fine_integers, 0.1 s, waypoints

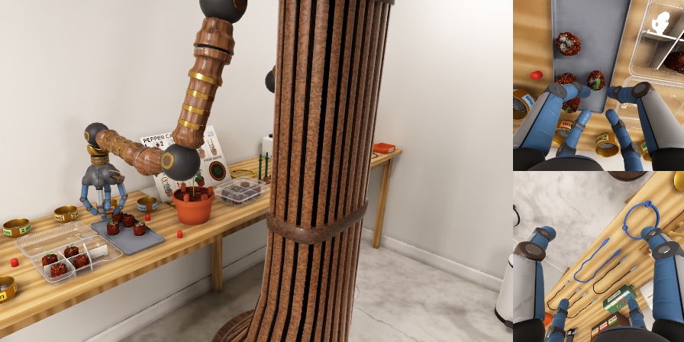R 281 -778 256, 1 0 -100, 100 -7 1, 195, tips 0 -110 179, 109 0 179, 0 109 179, -109 0 179. L 524 418 92, 0 0 -100, -80 59 1, 49, tips 0 34 179, 34 0 179, 0 -35 179, -34 0 179. Base. Camera -740 989 702, 64 -70 -33, -73 -68 3
28071,-77780,25607,22906,21430,45,19540,0,-10959,17893,10939,2,17899,-9,10941,17898,-10940,2,17898,52447,41762,9171,14151,-28035,-87,4930,0,3437,17917,3421,40,17906,27,-3453,17910,-3440,-40,17925,0,0,0

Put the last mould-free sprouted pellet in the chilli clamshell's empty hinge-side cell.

28017,-77695,25706,22904,21425,61,19540,0,-10955,17894,10935,2,17900,-12,10935,17901,-10935,2,17901,56771,35673,9171,14671,-27824,29,4888,0,3350,17915,3340,41,17900,27,-3433,17908,-3359,-40,17919,-64,-10,-2
